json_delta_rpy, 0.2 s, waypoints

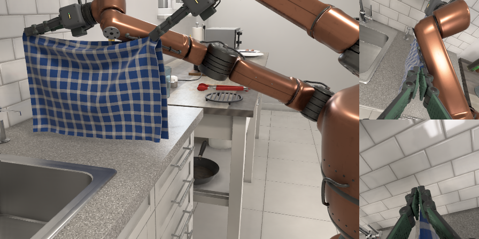R 958 -651 490, 78 -58 -26, -62 -77 -15, 2. L 676 -363 492, 51 -63 -58, -70 -70 15, 3. Camera 1080 489 555, -46 -83 -31, -87 49 0

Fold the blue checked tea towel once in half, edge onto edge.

{"right": {"position": {"x": 0.5, "y": -0.2, "z": 0.4}, "rotation": {"roll": 0.2, "pitch": 0.3, "yaw": 0.1}, "grip": 0.04}, "left": {"position": {"x": 0.2, "y": 0.3, "z": -0.9}, "grip": 0.03}}
